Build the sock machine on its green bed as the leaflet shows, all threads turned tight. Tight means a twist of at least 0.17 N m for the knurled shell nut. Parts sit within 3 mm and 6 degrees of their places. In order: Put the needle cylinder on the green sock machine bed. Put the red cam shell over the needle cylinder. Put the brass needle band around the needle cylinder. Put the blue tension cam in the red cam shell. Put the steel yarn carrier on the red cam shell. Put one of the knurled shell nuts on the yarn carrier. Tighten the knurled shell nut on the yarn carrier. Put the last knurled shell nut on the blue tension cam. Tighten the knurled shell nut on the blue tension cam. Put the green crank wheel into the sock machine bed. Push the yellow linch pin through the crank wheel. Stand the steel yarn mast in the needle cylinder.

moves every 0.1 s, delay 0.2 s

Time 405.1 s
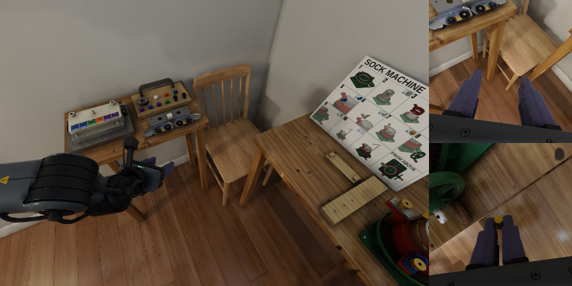C553 R674641234481592534598517508011e630528180 L461621323521567571596500472049e376549266

R494494503517493501500
R494493502517493501500
R494493502517493501500
R495493503517493501500
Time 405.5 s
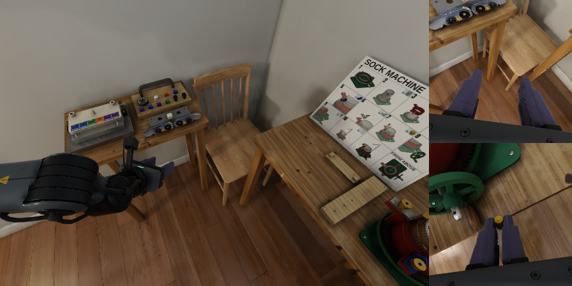C553 R671639235476582552597515521011e629532170 L461621323521567571596500472049e376549266

R495493503517494501500
R495494502516494501500
R495495501516494501500
R496495502515494501500
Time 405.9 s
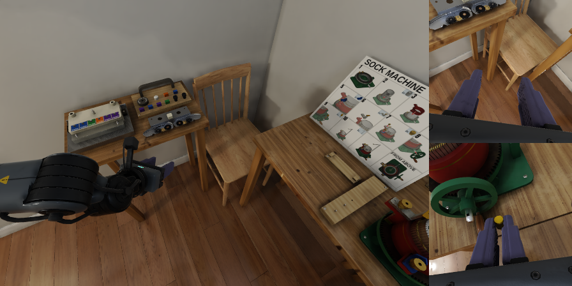C553 R669636236468564570593508535011e630540162 L461621323521567571596500472049e376549266

R497495501513495501500
R498497501509496501500
R498498501506497500500
hold
